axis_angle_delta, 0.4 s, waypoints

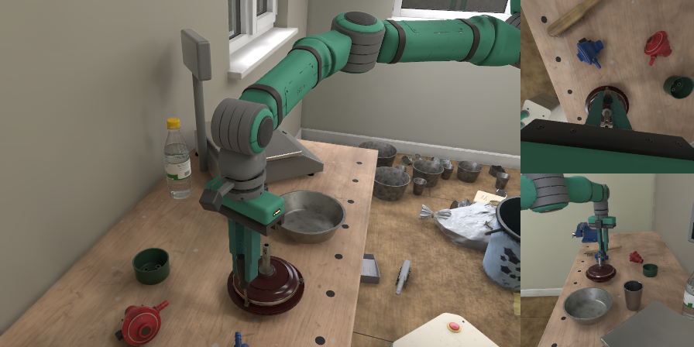R 26 762 130, 0 0 -100, 93 37 0, 17. Camera -455 1011 637, 75 -43 -50, -50 -87 1

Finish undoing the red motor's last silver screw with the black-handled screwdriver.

position: -0.2 -0.1 -0.1; rotation: 0.00 0.00 1.00 46.2; gripper: 0.8
